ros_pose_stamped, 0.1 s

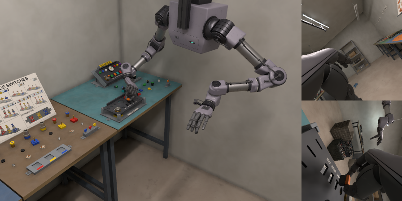R 304 -267 95, 63 23 -74, -18 97 15, 9, tips 16 29 124, 22 62 125, 5 45 63, -12 43 55, -28 40 51. L 379 374 228, 60 22 -77, -72 -26 -64, 96, tips 15 12 123, 26 -105 124, 5 -106 125, -16 -106 122, -40 -102 103. Base. Camera 1211 1053 981, -56 -67 -49, -77 64 1
right_pose: {position: {x: 0.3041, y: -0.2668, z: 0.0948}, orientation: {x: -0.059, y: 0.932, z: 0.101, w: 0.344}}
right_gripper: {position: 0.0093}
right_thumb: {thumb_x: 0.0160, thumb_y: 0.0293, thumb_z: 0.1244}
right_index: {index_x: 0.0218, index_y: 0.0623, index_z: 0.1251}
right_middle: {middle_x: 0.0050, middle_y: 0.0449, middle_z: 0.0625}
right_ring: {ring_x: -0.0118, ring_y: 0.0430, ring_z: 0.0555}
right_little: {little_x: -0.0278, little_y: 0.0402, little_z: 0.0505}
left_pose: {position: {x: 0.3785, y: 0.3736, z: 0.2277}, orientation: {x: -0.769, y: 0.540, z: -0.197, w: 0.280}}
left_gripper: {position: 0.0960}
left_thumb: {thumb_x: 0.0150, thumb_y: 0.0120, thumb_z: 0.1231}
left_index: {index_x: 0.0259, index_y: -0.1055, index_z: 0.1244}
left_middle: {middle_x: 0.0050, middle_y: -0.1062, middle_z: 0.1253}
left_ring: {ring_x: -0.0161, ring_y: -0.1063, ring_z: 0.1217}
left_little: {little_x: -0.0397, little_y: -0.1020, little_z: 0.1032}
base: {forward: 0.0000, left: 0.0000, turn_left: 0.000}

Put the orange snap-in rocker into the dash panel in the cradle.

right_pose: {position: {x: 0.3172, y: -0.2647, z: 0.0850}, orientation: {x: -0.043, y: 0.913, z: 0.106, w: 0.392}}
right_gripper: {position: 0.0000}
right_thumb: {thumb_x: 0.0180, thumb_y: 0.0413, thumb_z: 0.1214}
right_index: {index_x: 0.0208, index_y: 0.0513, index_z: 0.1221}
right_middle: {middle_x: 0.0050, middle_y: 0.0449, middle_z: 0.0630}
right_ring: {ring_x: -0.0118, ring_y: 0.0431, ring_z: 0.0554}
right_little: {little_x: -0.0277, little_y: 0.0402, little_z: 0.0505}
left_pose: {position: {x: 0.3784, y: 0.3734, z: 0.2274}, orientation: {x: -0.769, y: 0.541, z: -0.197, w: 0.279}}
base: {forward: 0.0001, left: -0.0002, turn_left: 0.000}
